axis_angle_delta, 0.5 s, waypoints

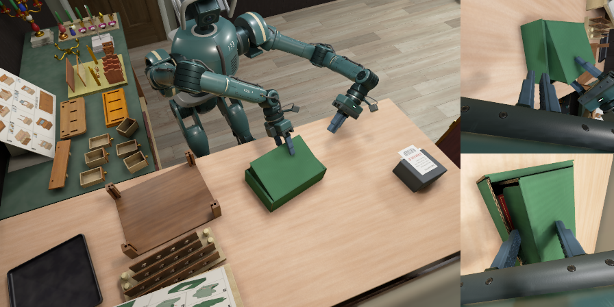R 525 31 109, 62 0 -79, 79 1 62, 56. L 566 215 142, 14 -74 -66, -35 -66 66, 9. Base. Camera 939 -449 968, -50 28 -82, 55 83 -5

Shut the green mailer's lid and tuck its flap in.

right position: -1.8 0.0 -1.3; rotation: -0.01 1.00 -0.01 23.7; gripper: 6.6
left position: 5.3 5.4 0.2; rotation: 0.64 -0.53 -0.55 36.8; gripper: 1.7
base: 0.0 0.0 0.0
